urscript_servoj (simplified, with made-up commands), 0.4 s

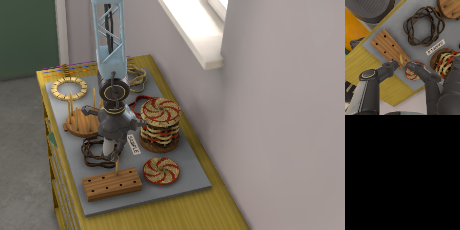R joints 23 59 6 118 -3 1 -59, 575 -136 148, 7 7 -99, 74 66 10, 19, tips 0 -22 176, 30 124 157, 0 20 178, -30 124 157. Torso joints 857. Base. Camera 119 -1235 1315, 38 66 -65, 89 -45 7
servoj([0.4034, 1.0265, 0.1084, 2.0587, -0.0569, 0.0168, -1.0216])
rq_move(223)
set_thumb([0.000, -0.022, 0.176])
set_index([0.030, 0.124, 0.157])
set_middle([0.000, 0.020, 0.178])
set_ring([-0.030, 0.124, 0.157])
set_torso([0.857])
set_base([0.000, 0.000, 0.0000])

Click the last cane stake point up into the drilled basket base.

servoj([0.4004, 1.0852, 0.1029, 2.0286, -0.0634, -0.0132, -1.0195])
rq_move(222)
set_thumb([0.000, -0.023, 0.176])
set_index([0.030, 0.124, 0.158])
